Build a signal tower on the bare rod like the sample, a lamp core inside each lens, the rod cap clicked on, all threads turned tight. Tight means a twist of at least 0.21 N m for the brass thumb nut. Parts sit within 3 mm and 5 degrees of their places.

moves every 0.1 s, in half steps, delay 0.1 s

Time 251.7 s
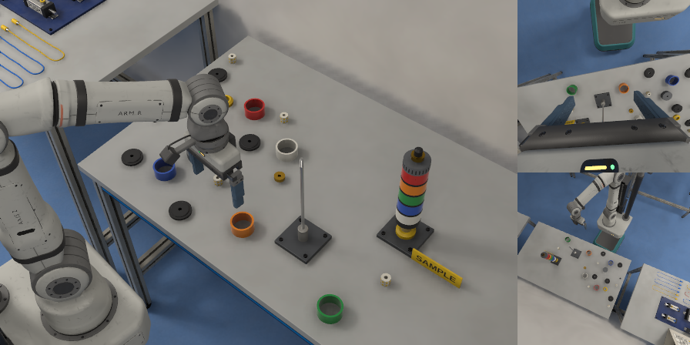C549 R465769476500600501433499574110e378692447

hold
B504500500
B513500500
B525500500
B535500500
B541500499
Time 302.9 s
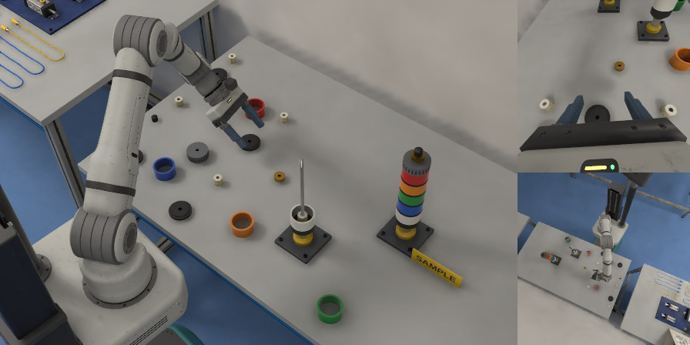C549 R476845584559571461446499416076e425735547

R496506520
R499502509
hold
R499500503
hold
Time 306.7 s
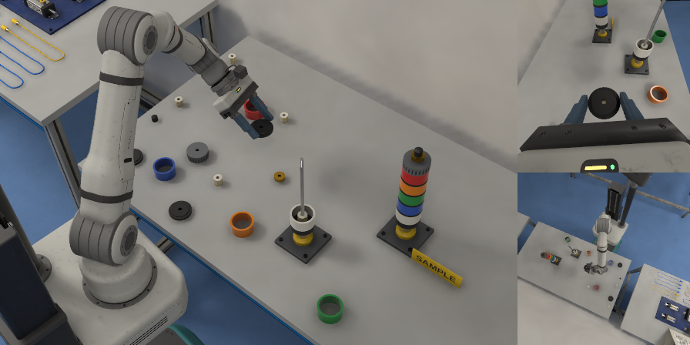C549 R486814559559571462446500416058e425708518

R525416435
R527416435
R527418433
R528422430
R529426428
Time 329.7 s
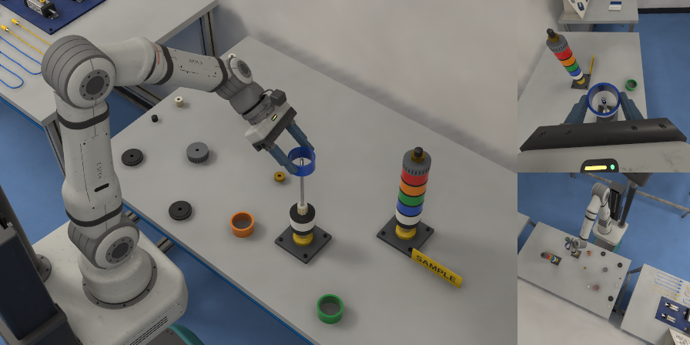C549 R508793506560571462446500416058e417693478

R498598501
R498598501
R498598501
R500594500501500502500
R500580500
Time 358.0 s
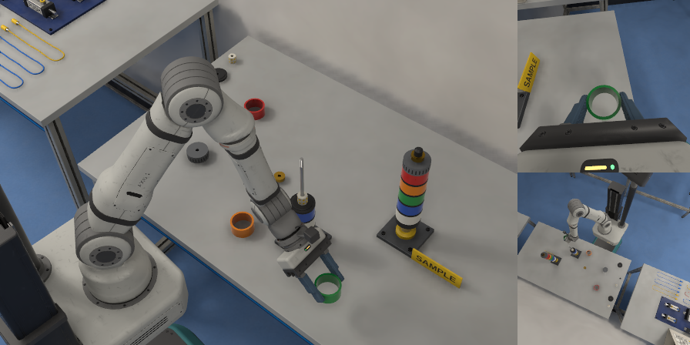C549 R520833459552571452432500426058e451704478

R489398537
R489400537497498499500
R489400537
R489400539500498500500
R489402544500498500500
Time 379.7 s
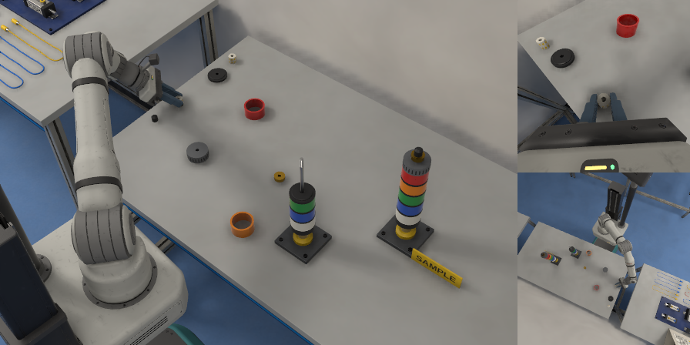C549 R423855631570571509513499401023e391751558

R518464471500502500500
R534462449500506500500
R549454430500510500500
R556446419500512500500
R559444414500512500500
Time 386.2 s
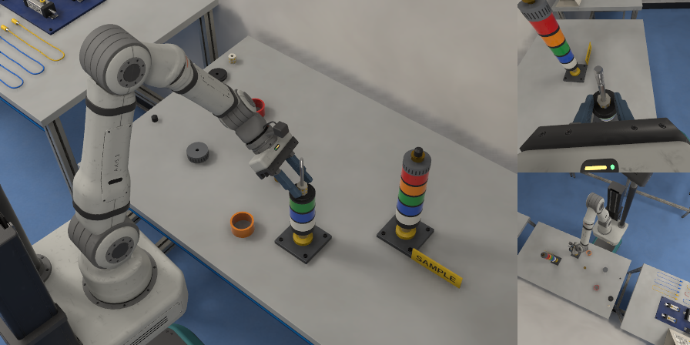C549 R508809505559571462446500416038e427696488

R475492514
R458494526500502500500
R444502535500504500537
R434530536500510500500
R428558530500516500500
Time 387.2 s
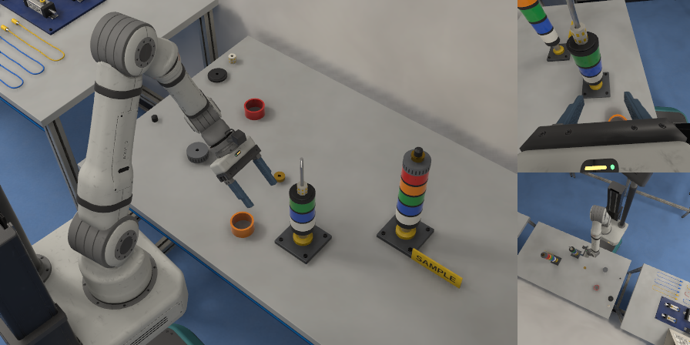C549 R481830516552570452433500426075e430706512

R454572500501512502500
R466554500501508502500
R477538501501506502500
R485522500
R492512501
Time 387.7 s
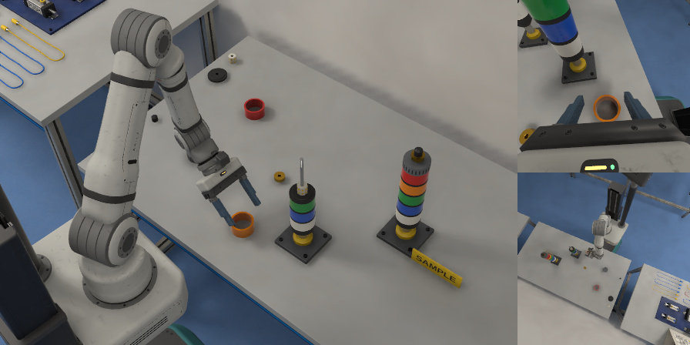C549 R472845516548570448427500432075e432714525

R496504499502502499500
hold
R500500500500500500500
hold
R500502500
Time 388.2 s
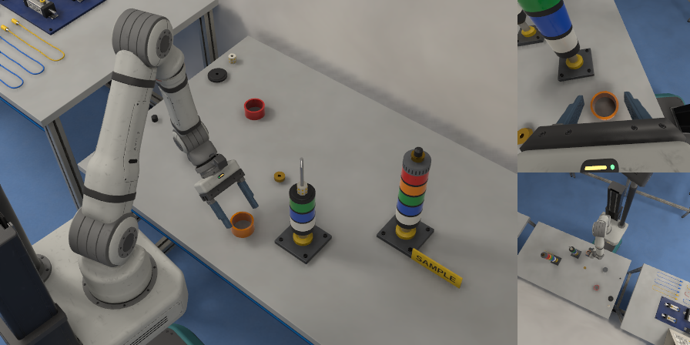C549 R471847516548571448426500432075e432715525

R500512500
R500526500
R500536500
R500536500
R500526500
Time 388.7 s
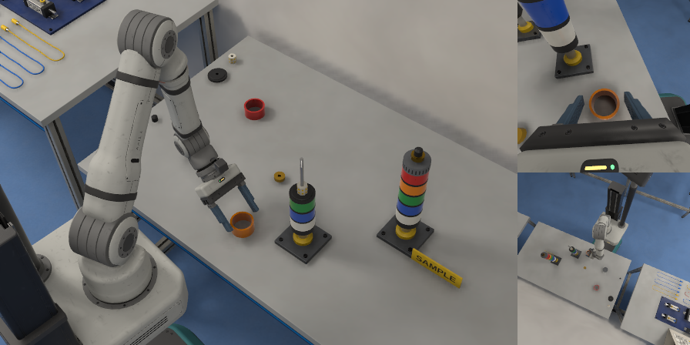C549 R471852516548570448426500432075e434720530

R500516500
R500506500
hold
hold
R500500500500500500471
hold
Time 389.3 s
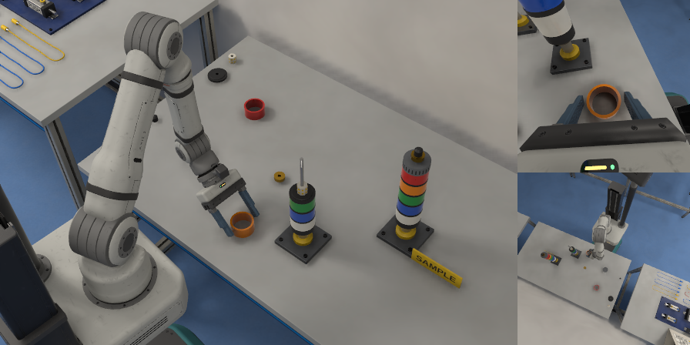C549 R471855516548571448426500432075e435722532

hold
hold
hold
hold
hold
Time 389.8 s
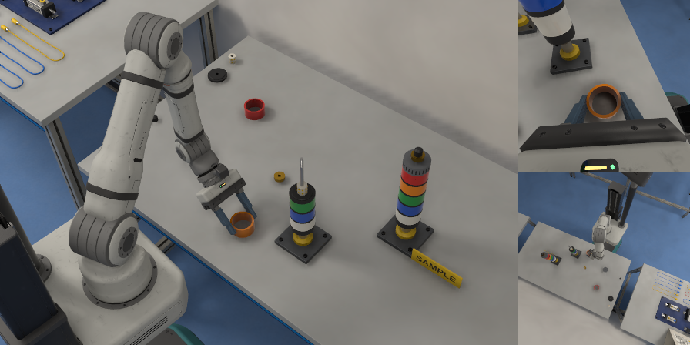C549 R471855516548571448426500432057e435722532

hold
R500486500
R500468500
R503444497
R510426497
R517408494
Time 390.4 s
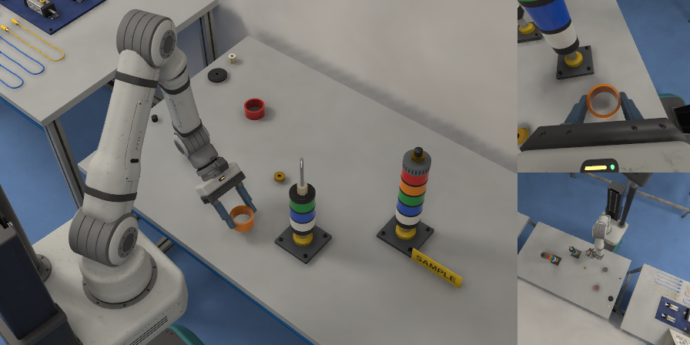C549 R472845516548571448426500432057e432713523

R521396493
R527388491
R529388491499498498500
R530390490499496498500
R531390492497496499500
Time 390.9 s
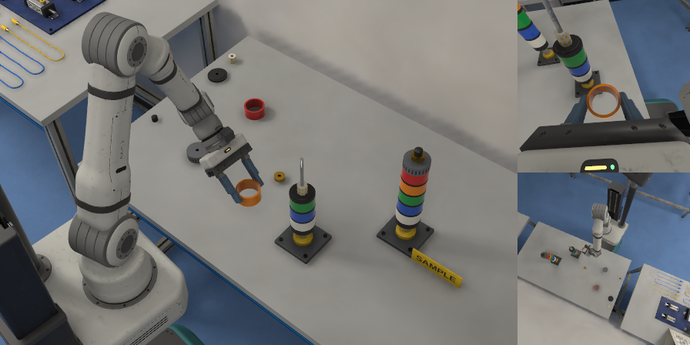C549 R478817514549571449427500431057e422698498

R531390492497496499500
R533390492497494499500
R535390491499492498500
R539392492500490500500
R553400487500486500500
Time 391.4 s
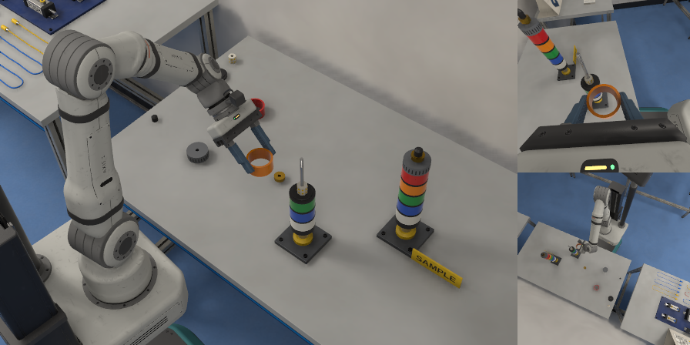C549 R488785511552571453433500426057e412692478

R563414482499484498500
R573446479499482498500
R575478478497482499500
R562502482497484499500
R543512488499490498500
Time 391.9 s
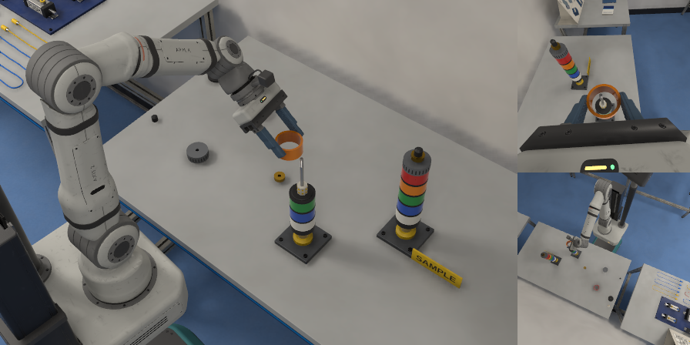C549 R505776506558571460444499417057e410692473

R523512495502494499500
R514508498500496500500
hold
hold
hold
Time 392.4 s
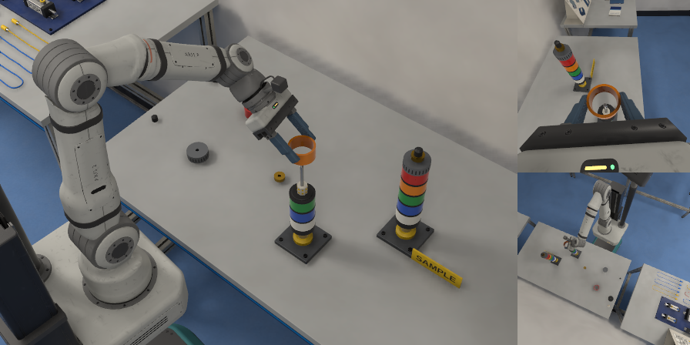C549 R508778505560571462446500416057e411692474

R499514498
R499530498
R500548500
R501560502
R500582500
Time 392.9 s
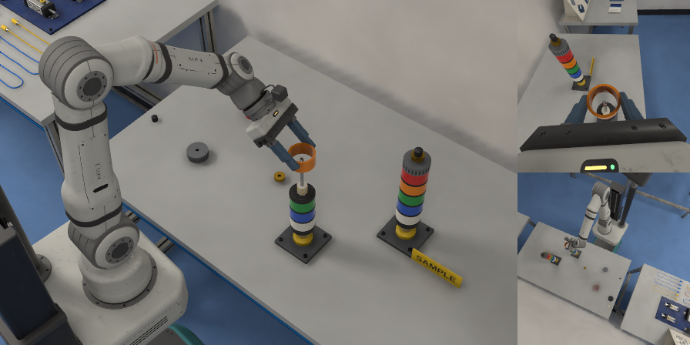C549 R508787505560570461446499416057e415693477

R500596500
R500588500
R498568501
R497544499503500501500
R497528499
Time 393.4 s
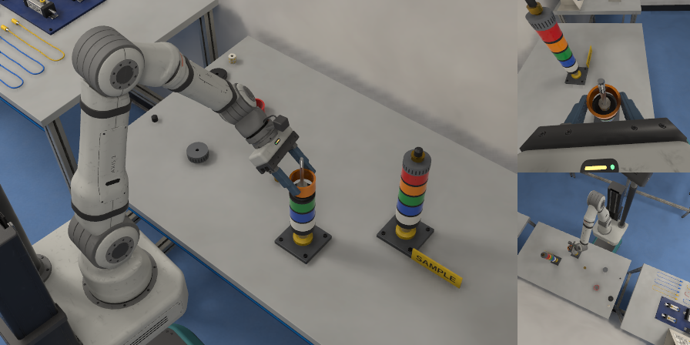C549 R508806505560571462446500416057e426696486

R500514500
R500508500
R500504500
hold
hold
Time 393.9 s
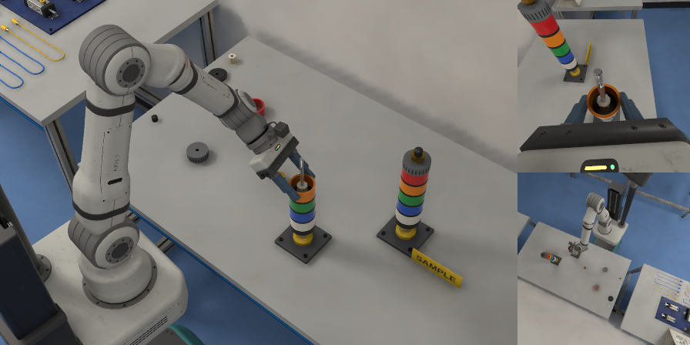C549 R508809505560571462446500416057e427696487

hold
R500500500500500500516
hold
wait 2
R500500500
hold
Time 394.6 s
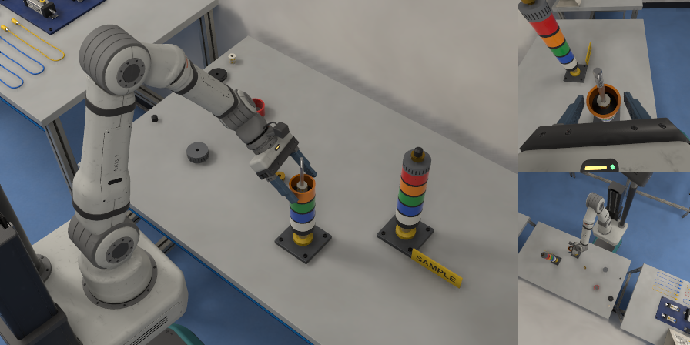C549 R508809505560571462446500416073e427696487

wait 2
R489496506
R476492516
R457486531
R443486544500498500503
R438494568500494500500
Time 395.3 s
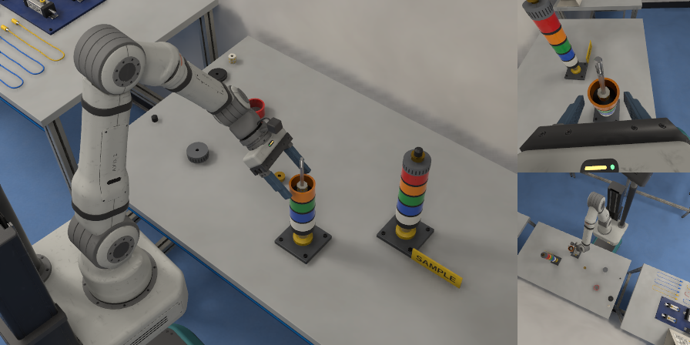C549 R502807510560571462446500416073e423695487

R442504588500490500500
R451516602498488501500
R456524605500486500500
R459528608501484502500
R463528608501482502500
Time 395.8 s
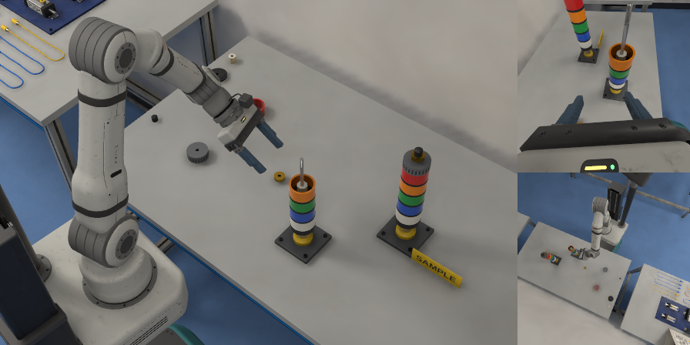C549 R488810534563570468455500411076e421699500

R467530612500482500500
R468532611500482500500
R468532611501480502500
R468532611503480501500
R468534611502480499500
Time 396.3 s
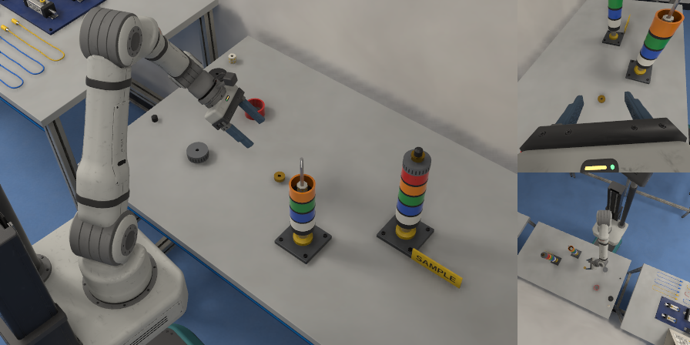C549 R479817562567571478470499405076e420707518

R468534611500480500500
R468532611500480500500
R468532609503478501500
R468532611503478501500
R468532611500478500500
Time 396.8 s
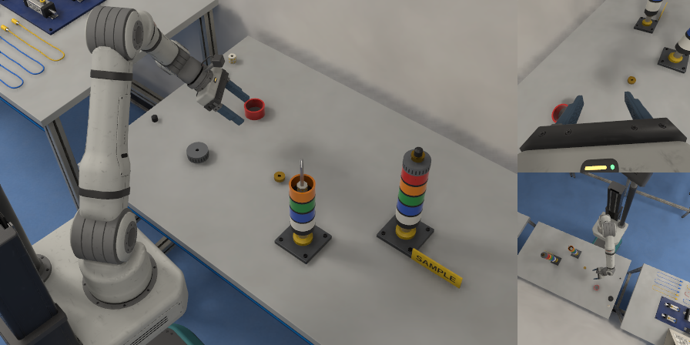C549 R471826591570571491488500401076e417718534

R468532611500480500500
R467532612502480499500
R468532611502480499500
R468532611500478500500
R468532611500478500500
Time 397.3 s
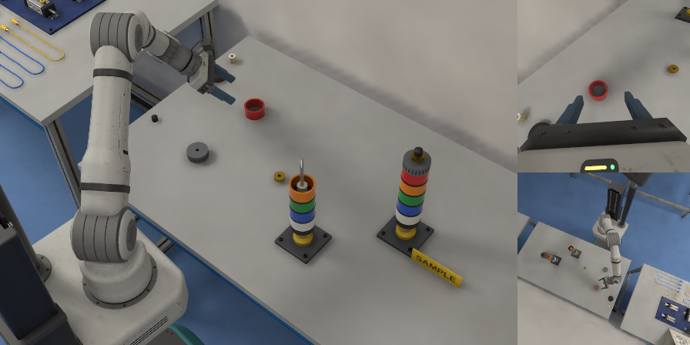C549 R462835620571571503505499400076e412734549

R468532611502480499500
R468532609502480499500
R468532609502480499500
R472528597500482500500
R476524583500484500500
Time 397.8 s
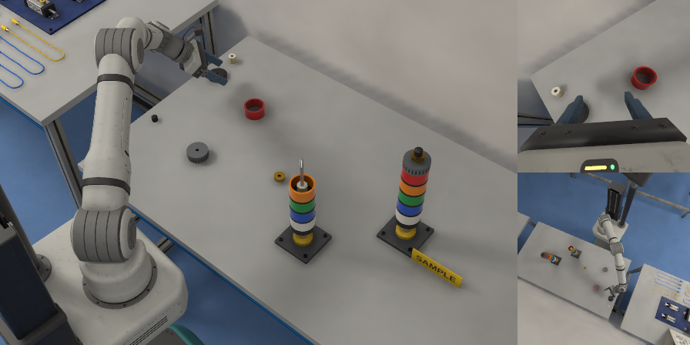C549 R454843648569571515522499402076e408755560

R482516562502488499500
R488510542503492501500
R497504522
R501502510
R501500504
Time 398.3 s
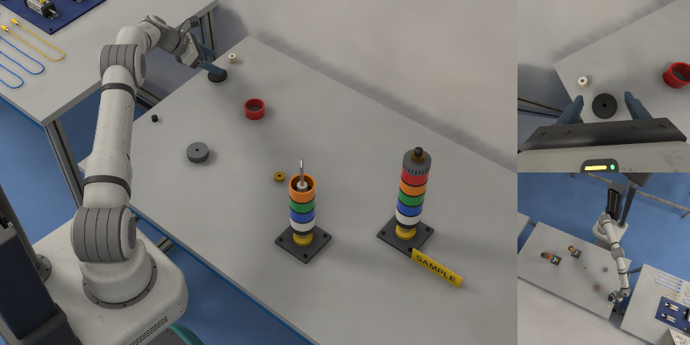C549 R450846660567571520529500404076e407765564

R501500502500498500500
hold
R500500500
hold
hold
R501516497
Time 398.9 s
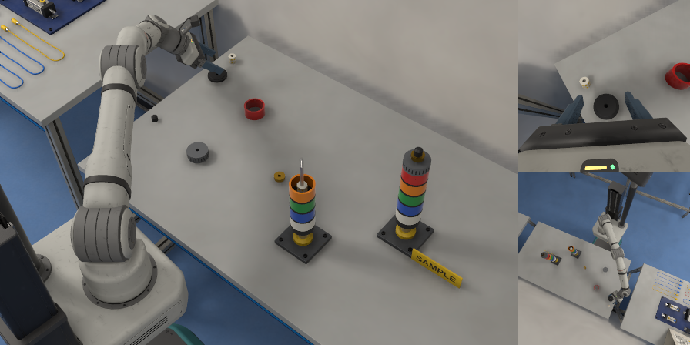C549 R450847661567571521530500405076e407765564

R501532497
R501546497
R502544499
R502534499
R502520499
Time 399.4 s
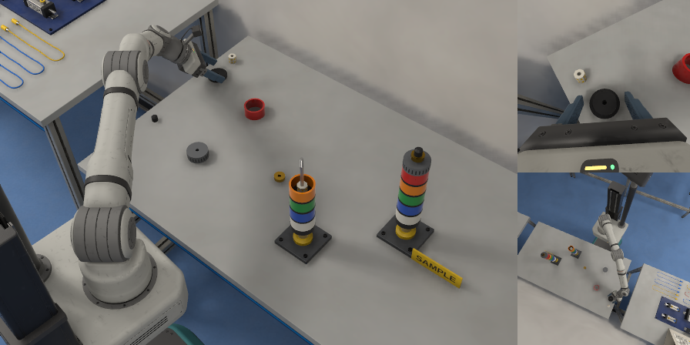C549 R450856660567571521530500405076e408771565

hold
hold
hold
R500500500500500500470
hold
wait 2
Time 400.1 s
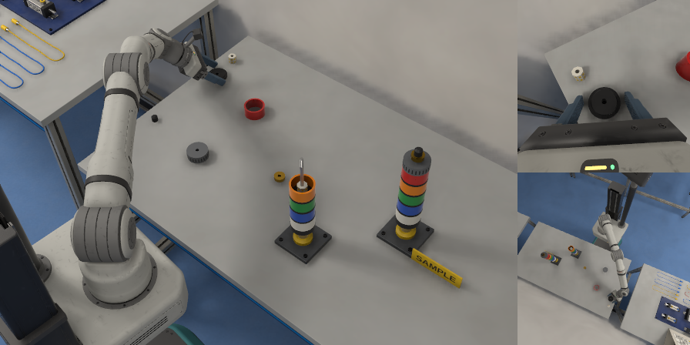C549 R450857660567571521530500405069e408772565

hold
hold
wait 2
R500486500
R499470498
R504448486500502500500
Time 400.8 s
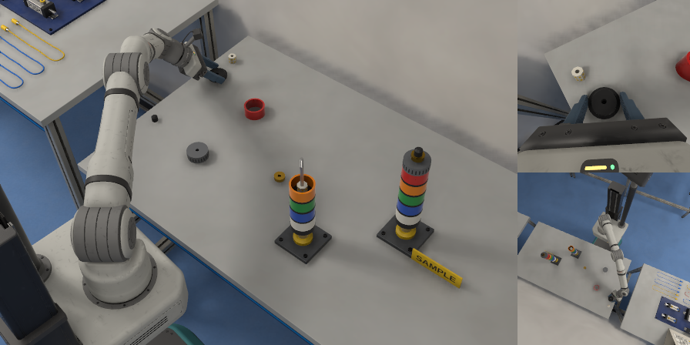C549 R451856660567571521530500405059e408770565

R511436469500504500500
R521430447500508500500
R527430428500512500500
R532434416500512500500
R534440409500514500500
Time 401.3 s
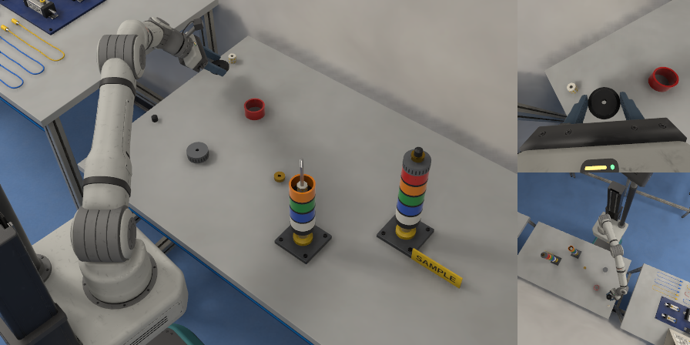C549 R455839648568571518524500403059e410747557

R537446406498514501500
R536448404497514499500
R536450404498516501500
R536450404500516500500
R536450404500516500500
